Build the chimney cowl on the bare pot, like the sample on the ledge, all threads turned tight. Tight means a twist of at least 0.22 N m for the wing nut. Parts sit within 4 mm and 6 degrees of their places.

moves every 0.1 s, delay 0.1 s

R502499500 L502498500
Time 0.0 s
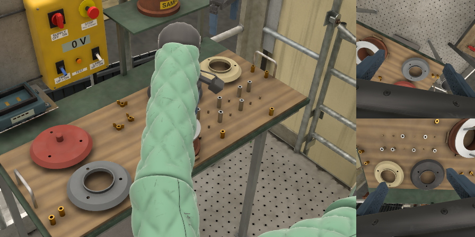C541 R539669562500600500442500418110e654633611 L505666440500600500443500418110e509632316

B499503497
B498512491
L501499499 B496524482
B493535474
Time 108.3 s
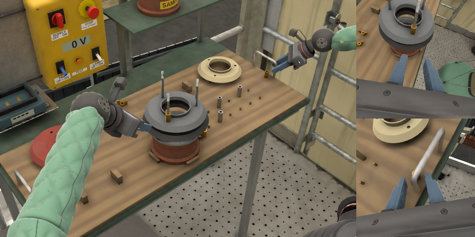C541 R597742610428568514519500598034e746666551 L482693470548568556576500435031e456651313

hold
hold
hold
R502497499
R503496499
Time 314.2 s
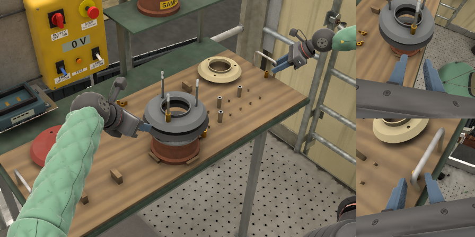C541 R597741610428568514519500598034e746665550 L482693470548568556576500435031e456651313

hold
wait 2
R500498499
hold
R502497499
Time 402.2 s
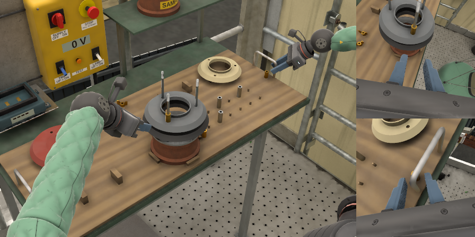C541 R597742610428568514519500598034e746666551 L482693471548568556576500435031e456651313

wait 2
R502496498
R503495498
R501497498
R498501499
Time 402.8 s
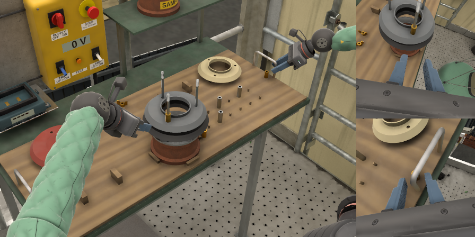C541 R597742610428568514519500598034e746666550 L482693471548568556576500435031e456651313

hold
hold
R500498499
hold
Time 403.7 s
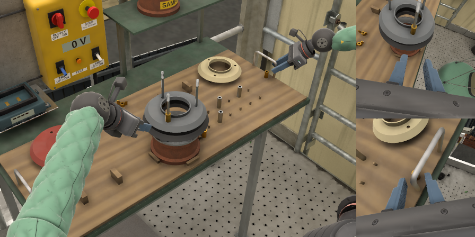C541 R598741610428568514519500598034e747666550 L482693471548568556576500435031e456651313

R497501500
hold
hold
hold
hold
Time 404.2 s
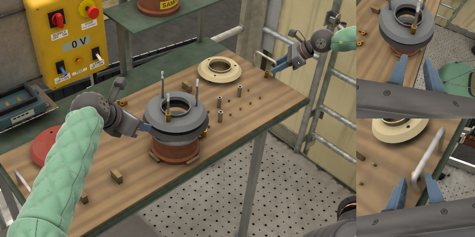C541 R597742610428568514519500598034e746666551 L482693471548568556576500435031e456651313

hold
R502497498
R503495498
R501497499
R498500499e491495505
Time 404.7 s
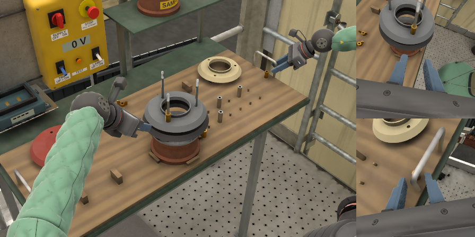C541 R597742610428568514519500598034e746666550 L482693471548568556576500435031e456651313

R498501499e491495505
Re493498504
hold
hold
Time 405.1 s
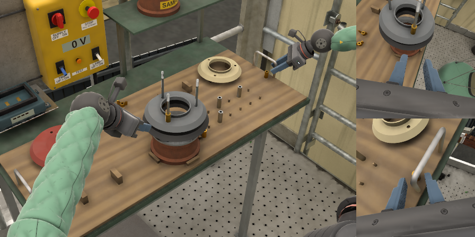C541 R597742610428568514519500598034e745665551 L482693471548568556576500435031e456651313

R502497498
R503496498
R501498499
R498500499
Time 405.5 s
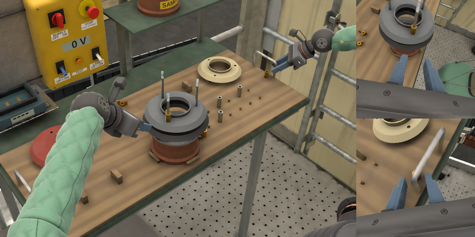C541 R597742610428568514519500598034e746665550 L482693471548568556576500435031e456651313

R498500499
hold
hold
hold
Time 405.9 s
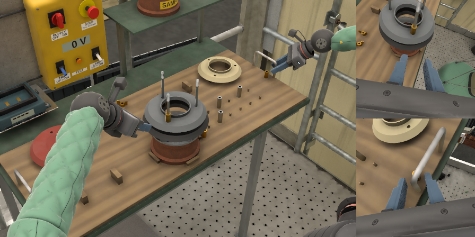C541 R597742610428568514519500598034e745665551 L482693471548568556576500435031e456651313

R502497499
R503496499
R501498499
R498500499
hold
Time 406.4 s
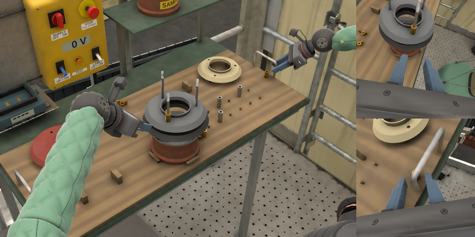C541 R597742610428568514519500598034e746665550 L482693470548568556576500435031e456651313

hold
hold
hold
R502497499
R503496499
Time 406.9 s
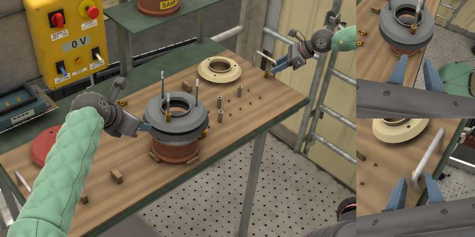C541 R597742610428568514519500598034e746665551 L482693471548568556576500435031e456651313

R501498499
R499500499
R498501499
hold
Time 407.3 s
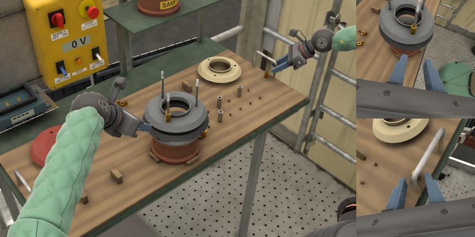C541 R597742610428568514519500598034e746665551 L482693470548568556576500435031e456651313

hold
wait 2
R502496499
R503495498
R501497499
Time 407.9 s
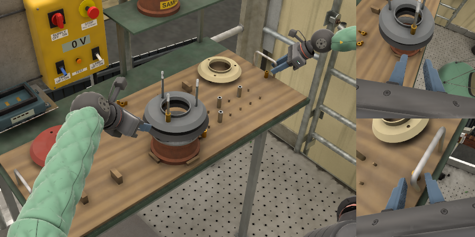C541 R597742610428568514519500598034e746665551 L482693471548568556576500435031e456651313

R498500499
R498501499
hold
hold
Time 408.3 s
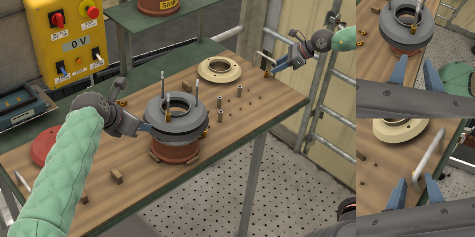C541 R597742610428568514519500598034e746665551 L482693471548568556576500435031e456651313

hold
hold
R502496499
R503495499
R501498499
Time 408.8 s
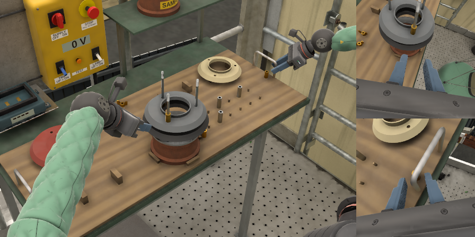C541 R597742610428568514519500598034e746665551 L482693471548568556576500435031e456651313

R498501500
hold
hold
hold
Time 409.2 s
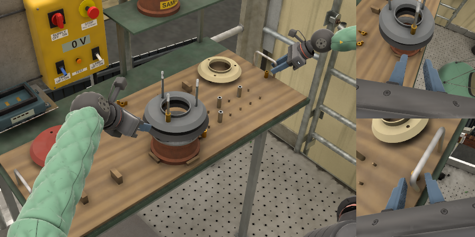C541 R597742610428568514519500598034e745665551 L482693471548568556576500435031e456651313

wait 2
R501496498
R502495497
R501498498
R499501499
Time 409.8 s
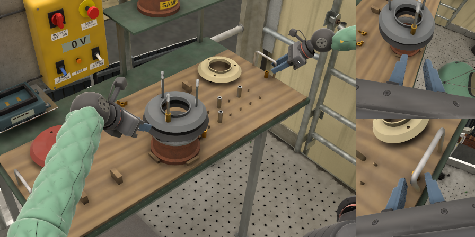C541 R597741610428568514519500598034e746665550 L482693471548568556576500435031e456651313

hold
R499499499
hold
hold
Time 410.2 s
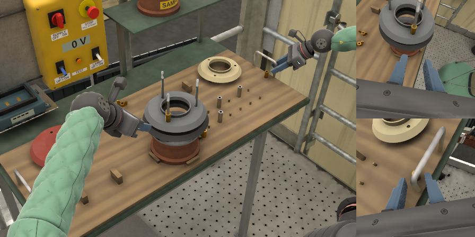C541 R597742610428568514519500598034e746665551 L482693471548568556576500435031e456651313

R502496499
R503495499
R501497499
R498500499
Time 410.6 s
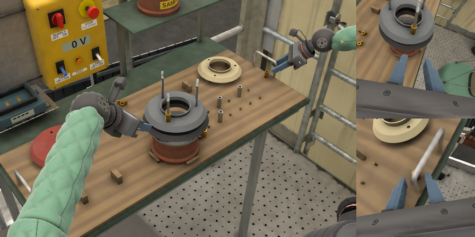C541 R597741610428568514519500598034e746665550 L482693470548568556576500435031e456651313

R498501499
hold
hold
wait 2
R502496499
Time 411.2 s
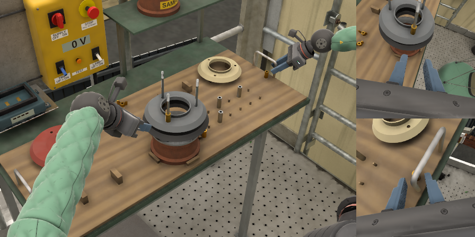C541 R597742610428568514519500598034e746665551 L482693471548568556576500435031e456651313

R503495499
R501497499
R498501499
hold
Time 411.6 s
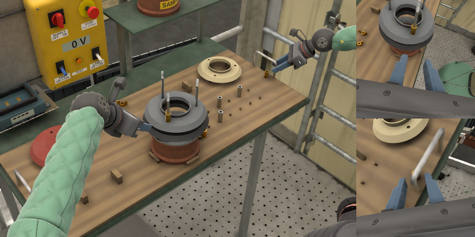C541 R597741610428568514519500598034e746665550 L482693470548568556576500435031e456651313

hold
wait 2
R500498499
R500498499
R502496499
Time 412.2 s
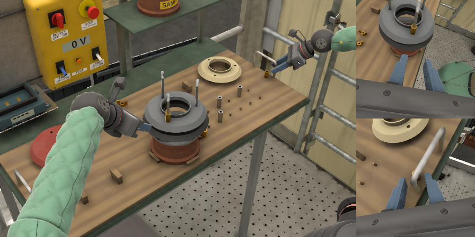C541 R597742610428568514519500598034e746665551 L482693470548568556576500435031e456651313

R503495498
R501497499
R498501499
hold
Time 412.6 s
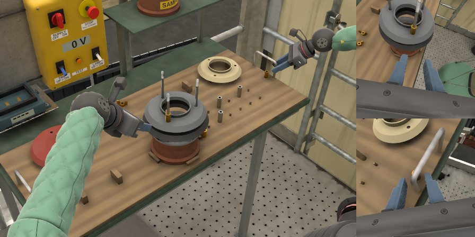C541 R597742610428568514519500598034e746665550 L482693470548568556576500435031e456651313

hold
R500498499
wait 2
R502496500
R503495500
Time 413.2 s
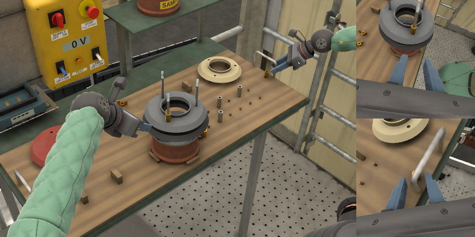C541 R597742610428568514519500598034e746665551 L482693470548568556576500435031e456651313

R501497500
R498501500
hold
hold
